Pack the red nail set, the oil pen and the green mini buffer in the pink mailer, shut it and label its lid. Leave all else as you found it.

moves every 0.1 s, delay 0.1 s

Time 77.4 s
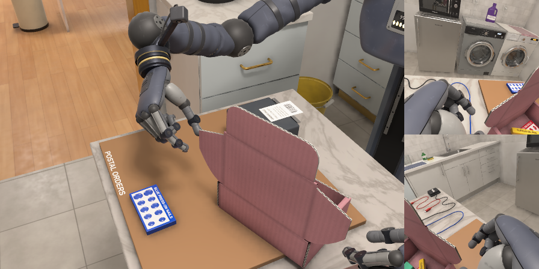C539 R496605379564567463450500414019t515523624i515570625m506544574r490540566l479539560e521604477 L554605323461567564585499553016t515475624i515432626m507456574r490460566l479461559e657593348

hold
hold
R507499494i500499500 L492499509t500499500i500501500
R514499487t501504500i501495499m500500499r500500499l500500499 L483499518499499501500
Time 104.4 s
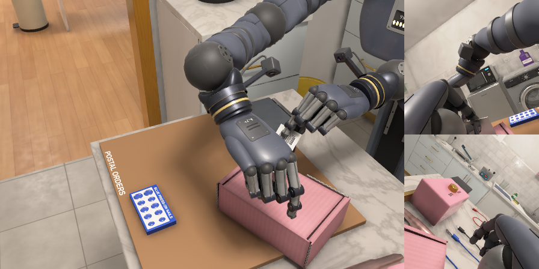C539 R529607345516595474551469420032t515514624i515579625m506543574r490540566l479539559e534583447 L538603377430566473551572546000t515461624i517450625m506456565r490459557l479460552e650617362

L493510471500494499500m500499498r499499499l500499499e501500499
L497514486e503504502
L501517498e505508504
L504516505r500498499e507509504
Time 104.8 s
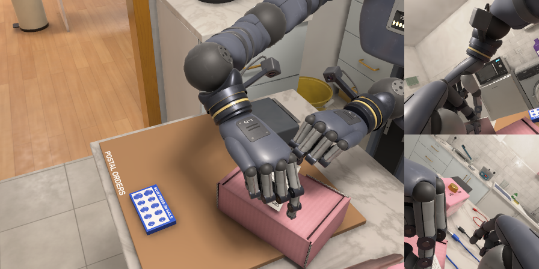C539 R528607345517595474551469420032t515514624i515579625m506543574r490540566l479539559e534583447 L536607363434568467548571551000t515461624i517450625m506455563r490459556l478459551e651617362

R501500501 L507514507e507508504
R505503506 L507512507e507507504
R510507512 L506511507e506507504
R513511516 L503507505e503504502
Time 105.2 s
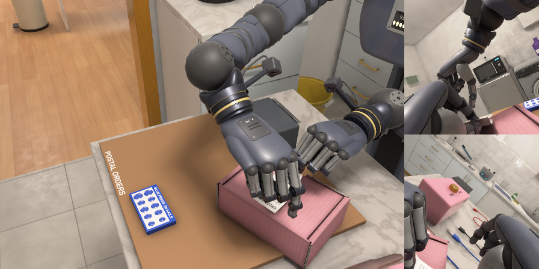C539 R529608346516595474551469420032t515514624i515579625m506543574r490540566l479539559e533585448 L538614366434567467548572551000t515461624i517450625m506455562r490457556l478458551e654621363

R514514517
R511515512500500500500
R506513505
R502511502
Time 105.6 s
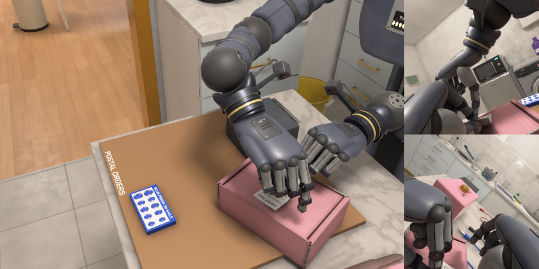C539 R535613353516595474551469420032t515514624i515579625m506543574r490540566l479539559e529596457 L539616367434567467548572551000t515461624i517450625m506455562r490457556l478458551e655622364

R501510501
R501506501
hold
R500505499t501499500
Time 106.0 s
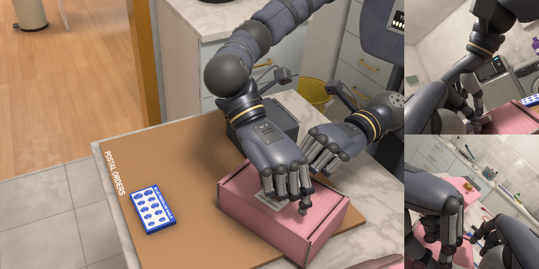C539 R535616353516595474551469420030t514516624i515579625m506543574r490540566l479539559e529598458 L539616367434567467548572551000t515461624i517450625m506455562r490457556l478458551e655622364

hold
Rt501498500
hold
hold
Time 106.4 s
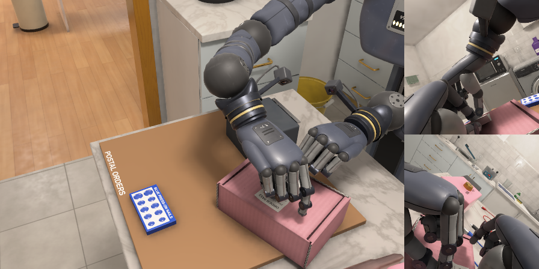C539 R535616353516595474551470419030t514516624i515579625m506543574r490540566l479539559e529598458 L539616367434567467548572551000t515461624i517450625m506455562r490457556l478458551e655622364

Rt502497501 L499500499
hold
hold
hold
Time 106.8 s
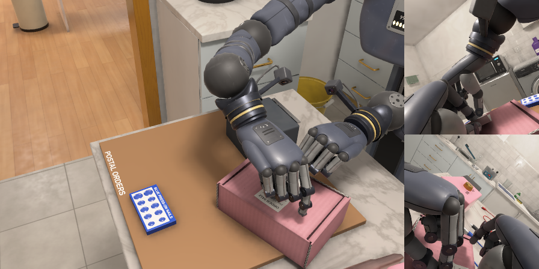C539 R535616353516595474551470419030t515516624i515579625m506543574r490540566l479539559e529597458 L539616367434567467548572551000t515461624i517450625m506455562r490457556l478458551e655622364

R500507499t502497501 L499500499t501495498i501505498
R500508499t502496501 L499499498t499500500i500501500
R501510500 Lt500502500i500498500
R501511499 L500500499t500503500i500497500
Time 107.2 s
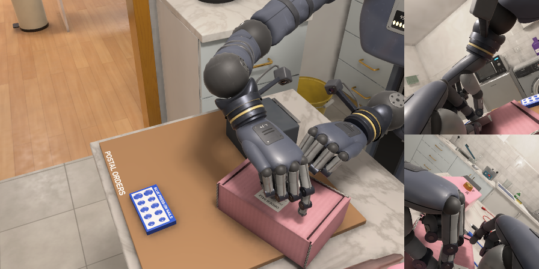C539 R535616353516595474551470420030t515516625i515579625m506543574r490540566l479539559e529597458 L539615367434567467548572551000t515461624i517449625m506455562r490457556l478458551e655621364

L500500500t500504500i499496499
Rt502495500 L501499500t500508500i498487500m500501503r500501502l500501501
Rt502494500 L502499501t501512500i498482500m500501507r500504503l501503503
L502499502t501512499i499488500m500501508r500501505l501502505
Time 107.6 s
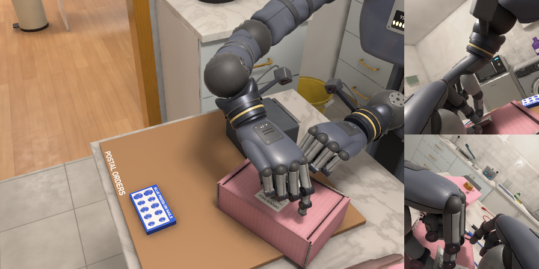C539 R535616353515595474551470419029t515517624i515579625m506543574r490540566l479539559e529597458 L539615367434567467548572551001t514467624i516446625m506455563r490457556l478459551e655621364

L503498504t501510499m500500504r500501504l500501503
Rt500493501 L504498505m500500502r500499505l500500502
L504498505t502505500m500500502r500501505l500500502
Rt496494501 L504498506
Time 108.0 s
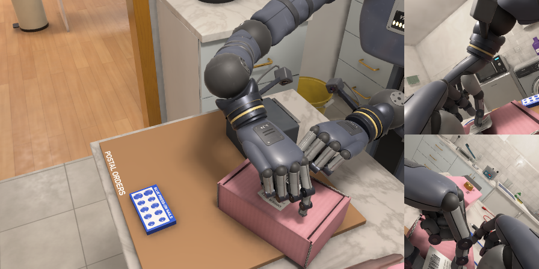C539 R535616353516595475551470419030t519516624i515579625m506543574r490540566l479539559e529597458 L540615368434567467548572551017t514477623i515434625m506456570r490459562l478461555e655622364

Rt495494501 L505498507t503503501m500500502r500500502
Rt494493501 L504500503t500495501m500500502r500500501l500500502
Rt494493500 L502501502t499493501m500500502
Rt494493500 L502501502m500500502
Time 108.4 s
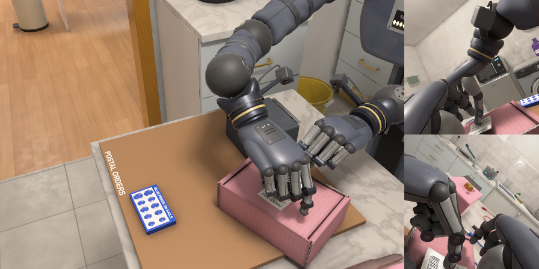C539 R536616354516595474551470419030t518516625i515579625m506543574r490540566l479539559e529598458 L542614370434567467548572551019t516479624i515434625m507457572r490460565l478461557e656622364

R498511499t493493500 L503501503l501500501
L504501503
Rt493493500 L504501504
L504501505
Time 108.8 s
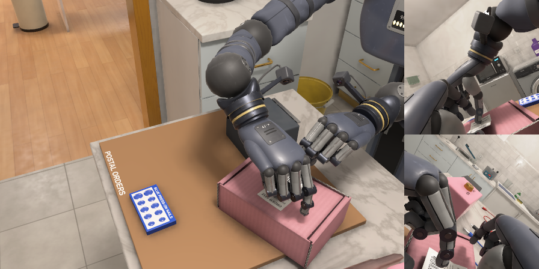C539 R536616354516595474551470419030t517516625i515579625m506543574r490540566l479539559e529598458 L544614372434567467548572551013t515473625i515434625m507457574r490460566l479461559e657623365

Rt493492500 L505500506
Rt492492500 L505499505e502499499
L503500503
hold
